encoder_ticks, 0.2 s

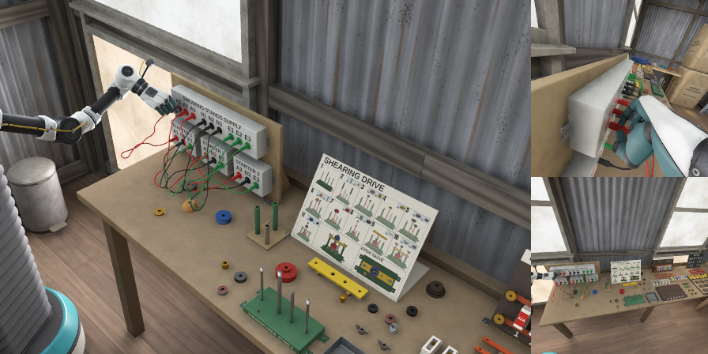R joints 48 25 54 -40 -90 103, 537 -611 226, 26 -42 -87, -48 -84 27, 0, tips 15 37 105, 18 58 108, 7 45 63, -10 43 56, -22 42 51. Torso joints 397. Base. Camera -1132 -1449 1271, 77 22 -59, 28 -96 0
2596,2328,2664,1593,1030,3225,0,15,37,105,18,58,108,7,45,63,-10,43,56,-22,42,51,397,0,0,2048

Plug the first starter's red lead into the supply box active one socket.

2617,2322,2629,1585,1048,3231,0,21,59,90,24,34,90,7,45,63,-10,43,56,-21,42,51,397,0,0,2048
